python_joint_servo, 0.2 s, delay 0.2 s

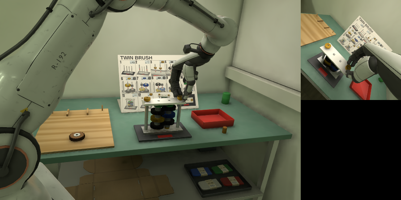R joints 6 32 75 17 81 -115, 707 74 170, 1 0 -100, 30 95 1, 24, tips 22 46 175, 33 91 177, 9 92 177, -14 57 91, -30 56 82. Torso joints 470. Base. Camera 8 -399 459, 69 63 -36, 69 -72 5
arm.servo_j([0.097, 0.564, 1.316, 0.288, 1.410, -2.012])
arm.gripper.move(0.024)
arm.move_thumb(0.022, 0.046, 0.175)
arm.move_index(0.033, 0.091, 0.177)
arm.move_middle(0.009, 0.092, 0.177)
arm.move_ring(-0.014, 0.057, 0.091)
arm.move_little(-0.030, 0.056, 0.082)
torso.move(0.470)
base.move(0.000, 0.000, 0.000)

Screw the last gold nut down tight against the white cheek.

arm.servo_j([0.095, 0.615, 1.238, 0.223, 1.544, -2.137])
arm.gripper.move(0.038)
arm.move_thumb(0.022, 0.035, 0.176)
arm.move_index(0.033, 0.095, 0.178)
arm.move_middle(0.009, 0.096, 0.178)
arm.move_ring(-0.014, 0.057, 0.094)
arm.move_little(-0.030, 0.056, 0.085)
